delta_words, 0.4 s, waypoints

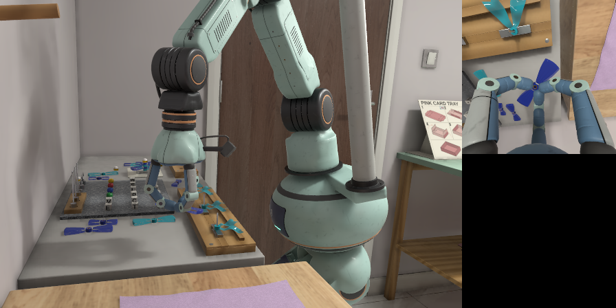R -89 235 654, -1 100 -1, -39 -1 -92, 7, tips 0 -19 133, 7 4 133, -7 4 133. Base. Camera 314, 1 19 98, 100 -4 0

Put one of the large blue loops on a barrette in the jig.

R right 55 down 3 away 38 cw 23 close 7t500502499i498498499m502499499 B500500500
